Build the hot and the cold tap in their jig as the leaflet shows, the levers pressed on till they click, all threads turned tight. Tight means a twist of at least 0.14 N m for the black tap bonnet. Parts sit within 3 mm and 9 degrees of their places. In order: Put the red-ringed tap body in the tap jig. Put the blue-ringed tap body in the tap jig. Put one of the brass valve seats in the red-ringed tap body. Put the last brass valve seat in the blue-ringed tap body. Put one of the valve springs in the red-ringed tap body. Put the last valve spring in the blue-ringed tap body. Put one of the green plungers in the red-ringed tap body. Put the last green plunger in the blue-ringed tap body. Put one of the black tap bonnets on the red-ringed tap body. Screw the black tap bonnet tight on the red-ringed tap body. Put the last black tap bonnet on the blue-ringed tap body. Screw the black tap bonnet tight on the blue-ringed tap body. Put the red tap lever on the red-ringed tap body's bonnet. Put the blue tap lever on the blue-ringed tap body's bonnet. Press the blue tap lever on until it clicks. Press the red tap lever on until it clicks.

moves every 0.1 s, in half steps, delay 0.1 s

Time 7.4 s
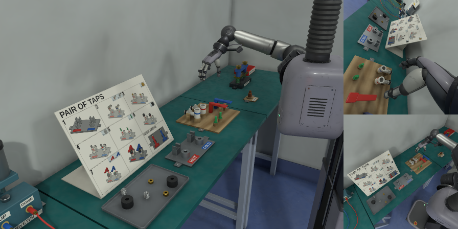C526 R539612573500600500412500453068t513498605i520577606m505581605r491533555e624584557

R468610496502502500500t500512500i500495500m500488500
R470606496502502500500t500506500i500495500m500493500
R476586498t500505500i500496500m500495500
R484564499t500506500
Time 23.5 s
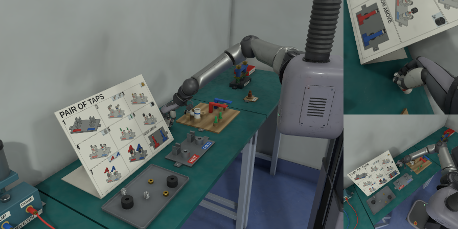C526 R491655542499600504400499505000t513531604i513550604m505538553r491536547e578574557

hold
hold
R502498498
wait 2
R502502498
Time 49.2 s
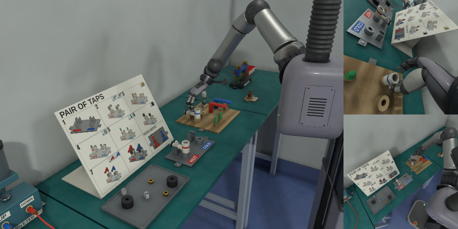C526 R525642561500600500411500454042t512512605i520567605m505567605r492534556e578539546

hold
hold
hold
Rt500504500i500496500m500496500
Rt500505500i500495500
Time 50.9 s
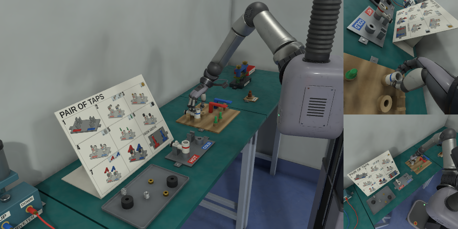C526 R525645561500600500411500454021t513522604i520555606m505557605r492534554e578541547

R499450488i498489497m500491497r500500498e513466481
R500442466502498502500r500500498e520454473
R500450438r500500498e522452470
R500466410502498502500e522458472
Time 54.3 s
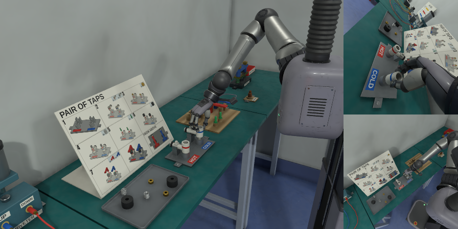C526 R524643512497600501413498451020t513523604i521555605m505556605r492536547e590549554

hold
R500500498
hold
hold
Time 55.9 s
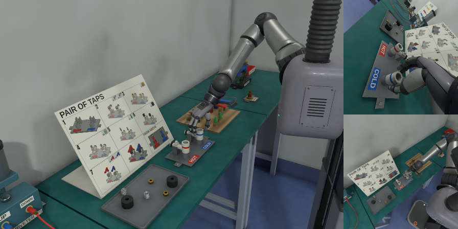C526 R524645512496600501413497451042t513512605i520567605m505566605r492534554e590551556

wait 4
R500490498500500498500
R500474498498500496500
R498462498
R498460498500500496500
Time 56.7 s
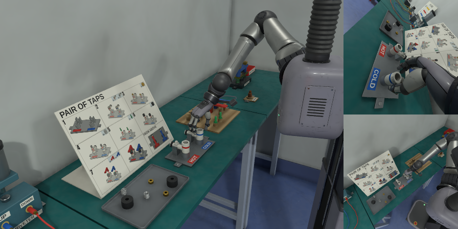C526 R524643512497600501413498450042t513512605i520567605m505566605r492534555e589548554

R500468498500500496500
hold
hold
hold
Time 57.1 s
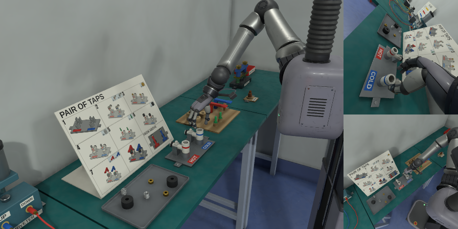C526 R523637512499600500413500451042t513512605i520567605m505566605r492534555e587538548

hold
Rt500498500i499503500m500496499
Rt500491501i498511501m499483490
Rt500483500i495518500m499472473
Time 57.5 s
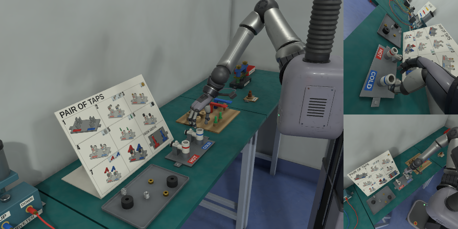C526 R524637512500600500413500451043t513511605i519568606m505564605r492534555e587538548

Rt500481499i494518498m500476464
Rt500486498i495512497m501487471
Ri498505498m501498485
Rt500497499i499503499m501498494
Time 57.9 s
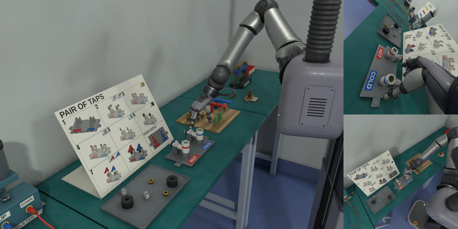C526 R524637512500600500413500451058t513491604i514586605m505537568r492534555e587538548

Rm500500495
hold
R498498494t500508501i499495501m500500498
R484498477500498500500t500516501i499488501
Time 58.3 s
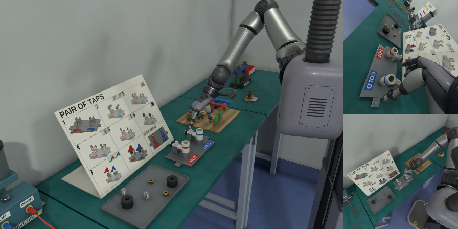C526 R524637512500600500413500451061t513490603i513589604m505537562r492534555e587538548

R469500456500494500500t500515501i500489501
R449502433502490500500t500512500i500488500e431512485
R436502418502486500500t500513500i500488500e412510472
R427502405500486500500t500514500i500488500e401510459
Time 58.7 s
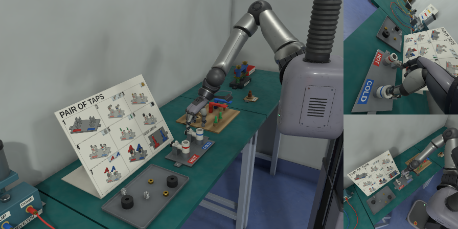C526 R517638504500600501415500447036t513506605i513574605m505536563r492534555e580540547

R425502401498484500500t500512500i500488500
R425504399498484500500t500500499i500498500
R425508399500484502500t501505499i501492499m500500499r500500499
R427516399500486502500t500502500i500496500m500501500r500500501
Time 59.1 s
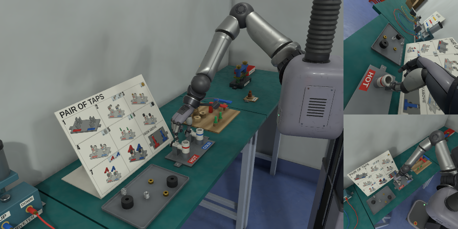C526 R504638487501600500421501439020t513517604i513563605m505536563r492534555e562540537

R427524401500488500500m500501500
R429532403498488500500t500499500m500500501r500500501
R429534403498488502500t500508498i501491498m500500499r500500499
R433534408500488502500t500501500i500499500m500499500r500500499
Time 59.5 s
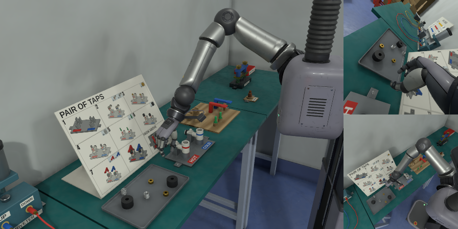C526 R490643469501600500426501433016t513519604i513559605m505537563r492534556e546543519

R436532418500488502500t500505500i500494499m500500499e455526369
R449524433500490502500t499497501i499504501m500500501e470526392
R462518451t500498501e481528427
R480508471500496500500e491516461
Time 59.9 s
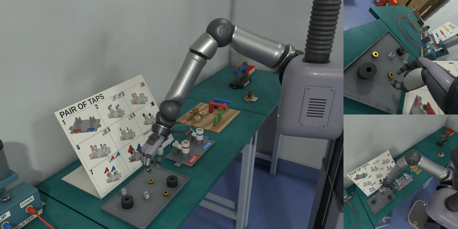C526 R480649455500600500431500428011t513523604i513555605m505537562r492534555e537547496

Re497508484
hold
R502500500
hold
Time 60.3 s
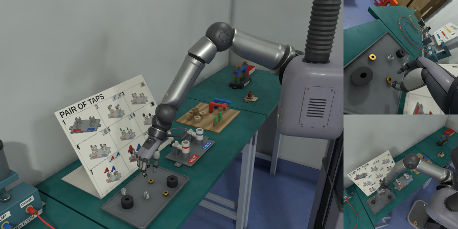C526 R478650453500600500432500427014t513521605i512558605m505537563r492534555e536550491

hold
hold
hold
R502498500
hold
R502498500
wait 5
R500514500
R500528500
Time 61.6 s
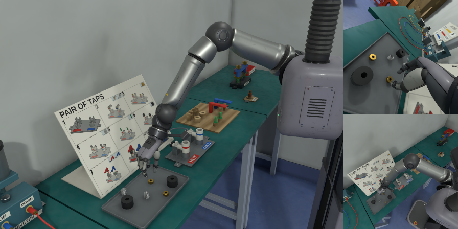C526 R478650453500600500432500427014t513521605i512558605m505537563r492534555e536550491

R500538500
R500534500
R500522500
R502510500
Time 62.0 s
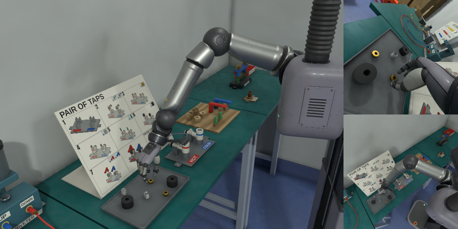C526 R478656453500600500432500427014t513521605i512558605m505537563r492534555e534555493

hold
hold
Rt500506500i500495500
Rt500507500i500494500
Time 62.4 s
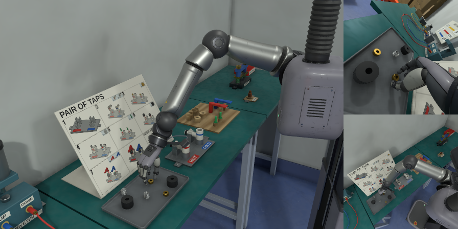C526 R478657453500600500432500427014t513521605i512558605m505537563r492534555e533556494

hold
Rt500506500i501494500
Rt500503499i501496499m500500499
Rt500506498i501493498m500500497r500500498
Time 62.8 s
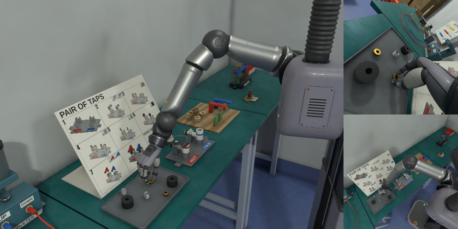C526 R478657453500600500432500427006t513526605i513553606m505537563r492534555e533556494

R502496500
R504476502t501509498i501492498m500500497r500500497
R511452509m500500497
R528438530500500502500r500500498
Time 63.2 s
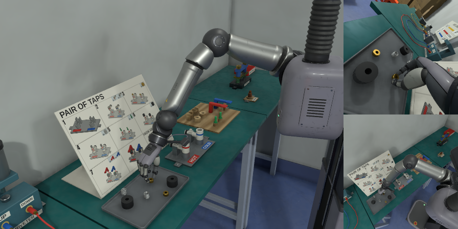C526 R478655453500600500432500427002t513529604i513550605m505537560r492534553e534555494

R546438555t500503499m500500497r500501498
R562446576498500502500
R559460572t499500501i500500501m500500505r500500504
R539478541
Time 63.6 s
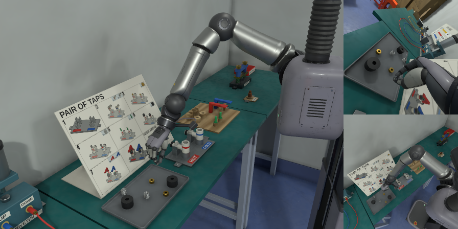C526 R486645463499600500432499427000t513534603i514545604m506537556r492535550e539545504

R517492515500500500500t499501501i500499501
Rt500503500i500497500r500500502
Rt500504500i500496500
Rt500504499i500496499m500500499r500500499
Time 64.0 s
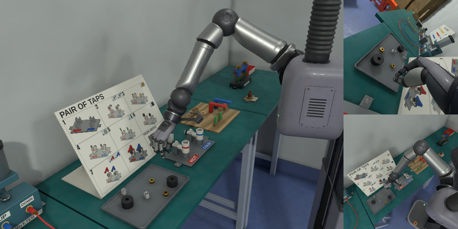C526 R489643467499600499432499427000t513534604i514545605m505537562r492534555e543542513

Rt500506498i501494498m500500497r500500498
Rr500500497
Rm500500497
Rm500500498r500500498
Rm500500498r500501498
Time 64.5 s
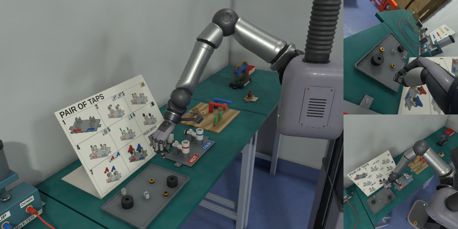C526 R489643467499600499432499427000t512535604i514544605m506537559r492534553e543542513

R498500496t501504499i501496499
R487508481t500499500i500501500m500500501r500500501
R471518462t500490500i499509500m500500503r500499503
R458526445500500498500t500486500i499514500m500500504r500499504
R451530435t500487500i499513500m500500504
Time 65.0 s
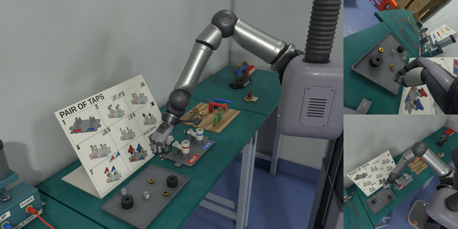C526 R487644464499600499432499427000t512533605i514546606m506537559r492534552e541544509

R458526441m500500502
R469520454502500500500r500500501
R484510475
hold
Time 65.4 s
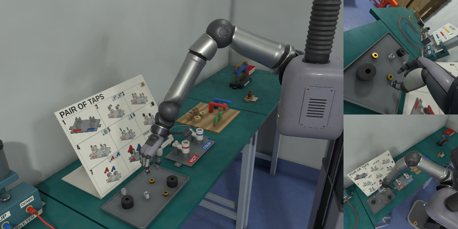C526 R479649454500600500432500427014t512521604i513558606m506537562r492534555e536548493

hold
hold
hold
hold
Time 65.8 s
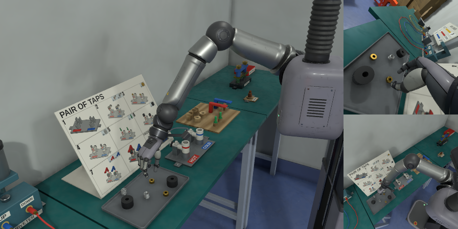C526 R478650453500600500432500427015t512520604i513558606m506537562r492534556e536549491

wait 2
R500514500
R498530500
R498540500
R500536500
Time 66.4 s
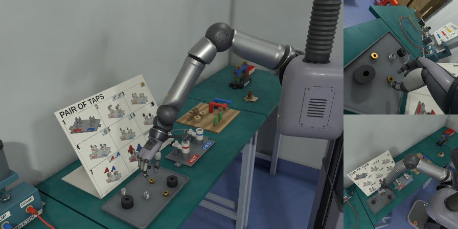C526 R478652453500600500432500427015t512520605i513558606m506537562r492534556e535551491

R502524498
hold
hold
hold
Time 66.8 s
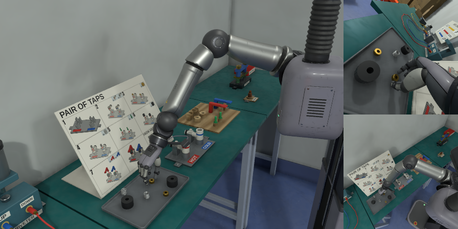C526 R478657453500600500432500427015t512520605i513558606m506537562r492534556e533556493

Rt500505500i499496500
Ri500495500
Rt500505500i500495500
Rt500505500i501494500
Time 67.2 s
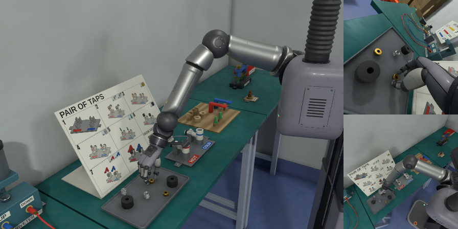C526 R478658453500600500432500427010t512524605i513555606m506537562r492534556e533556493

Rt500504500i500494500
Rt500501499i500498499
Rt501505498i501494498m500500499r500500499
Rt501506498m500500497r500500497
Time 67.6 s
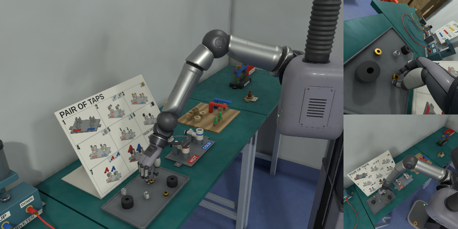C526 R478657453500600500432500427007t512525605i513552606m506537562r492534556e533556493

Rt501507498i501494498
Rm500500497
Rt500506499m500500497r500500498
Rr500500498
hold
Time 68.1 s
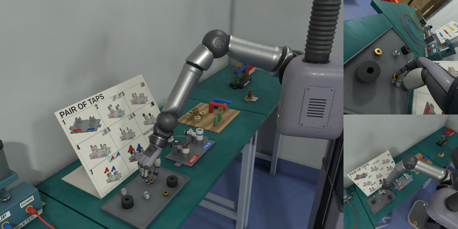C526 R478658453500600500432500427006t513526604i513552605m506537559r492534552e533556493

Rm500500498r500501498
R502494500
R504474504e506480506
R509452509e517456507
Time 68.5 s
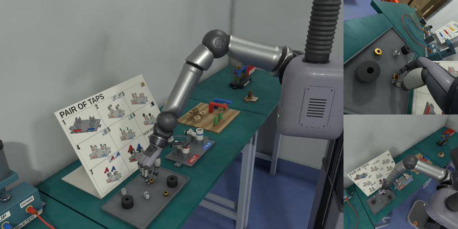C526 R478657453500600500432500427006t513526605i513552605m506537556r492534550e533556493

R524436528e526440532
R544434551498500500500e537436564
R561440572498500502500e545444599
R570452585498500502500e556456618
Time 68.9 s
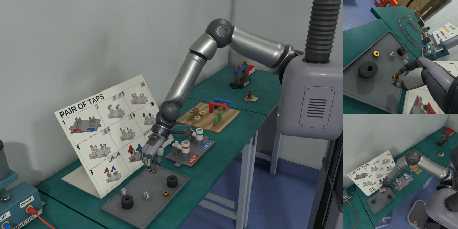C526 R482648458500600500432500427006t513526605i513552605m506537556r492535550e537547499

R576458589498500502500e564464618
R579464591e573466601
R576466587
R572472581500500500500
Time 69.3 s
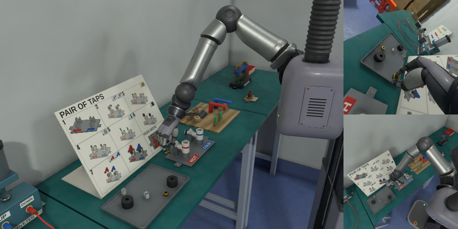C526 R495640474498600499432498427006t512526605i513552605m506537556r492535550e549540521

R561480568
R548492553500500500500
R530506534
R518516521
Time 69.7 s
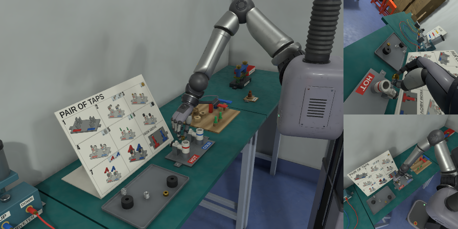C526 R506636487497600498432497427006t512526605i513552605m506537556r492535550e561535531

R507516510
R502508502
hold
hold
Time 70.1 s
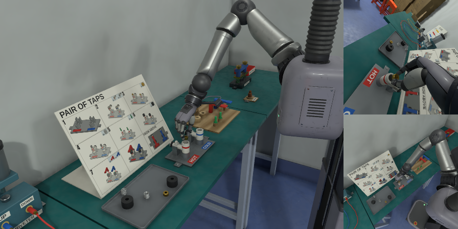C526 R508638490498600498432497427006t512526605i513552605m506537556r492535550e562537534

hold
hold
hold
R500498496
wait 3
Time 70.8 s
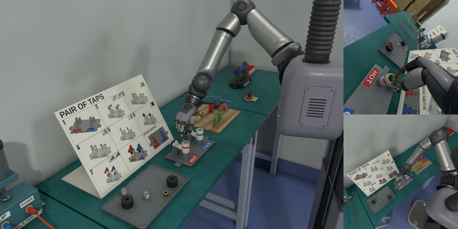C526 R508638490498600498432497427006t512526605i513552605m506537556r492535550e562537534

hold
Rt501507498
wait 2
R500506498
R500512498
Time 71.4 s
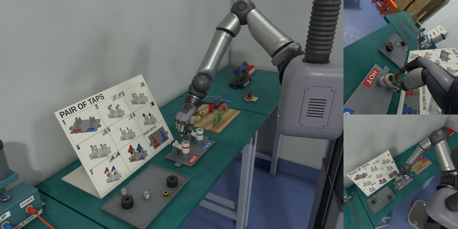C526 R508638490498600498432497427006t513526604i513552605m506537556r492535550e562537534

R500516498498500500500
R500516498
R502512498
hold
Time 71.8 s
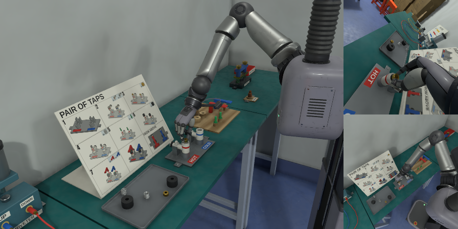C526 R508641490498600497432497427006t513526604i513552605m506537556r492535550e561540536

hold
hold
Rt501504499i501495499
Rt500501500i500498500
R500498498t500499500i500501500
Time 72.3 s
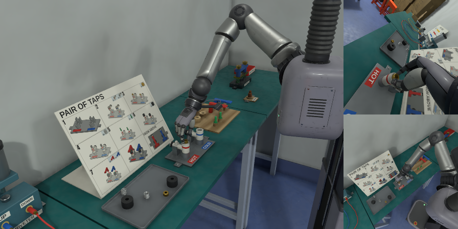C526 R508641490498600497432496427006t513526604i513552605m506537556r492535550e561542537

Rt500498500i500502500
Rt500497500i500503500
Rt500496500i500504500
Rm500500502r500500501
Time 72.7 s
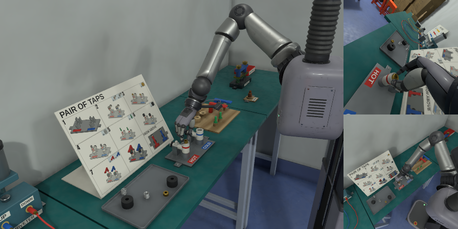C526 R508641490498600497432496427009t513524604i513554606m506537556r492535550e561541537

Rm500501503r500499503
Rm500500505r500499504
Rr500499504
Rm499499503r500500503
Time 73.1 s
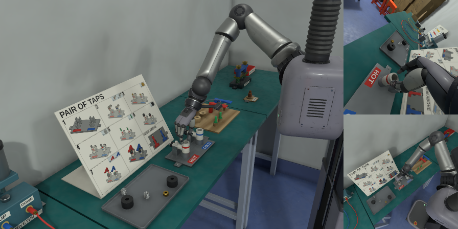C526 R508641490498600497432496427014t513521604i513558606m506537559r492534552e561541537

hold
Rm500500501
Rm500500501
R500496496
R500484494
R497470486
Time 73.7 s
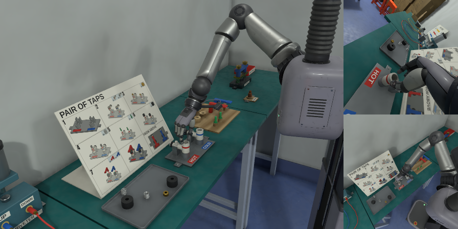C526 R508641489498600497432496427014t513521604i513558606m505537562r492534555e561541537

R492470469
R484482447
R474500422502500500500
R467512402502500498500
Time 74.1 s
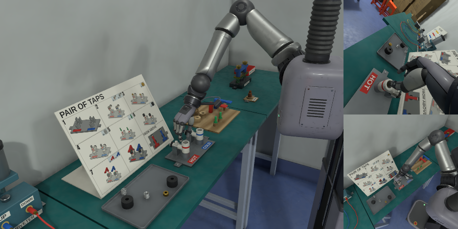C526 R507637485497600497432496427014t513521604i513558606m505536562r492534555e560537533

R462522388e432556471
R459528381502500498500e425560455
R459532379e426562441
R459532381e431558429
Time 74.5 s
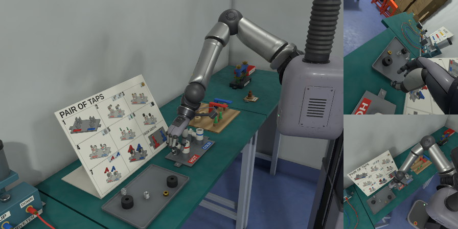C526 R500641466499600499432499427014t513521604i513558606m505536562r492534555e549546527

R462532384500500500500e440548418
R464530392e450542413
R472526412e463536426
R480522437500500500500e476528446
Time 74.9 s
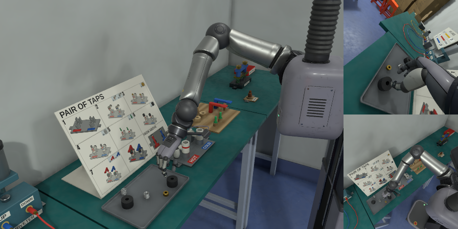C526 R493647445500600500432500427014t513521605i513558606m505536562r492534555e537555512

R490512467e488516471
R497506486e495508488
Re498506500
hold
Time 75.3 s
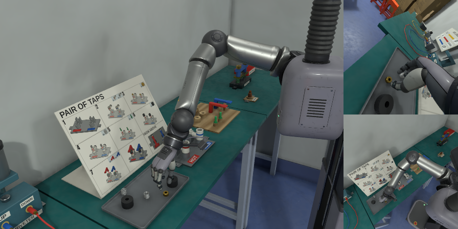C526 R490650437500600500432500427014t513521605i513558606m505536562r492534555e534558505

hold
hold
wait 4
R502498502
hold
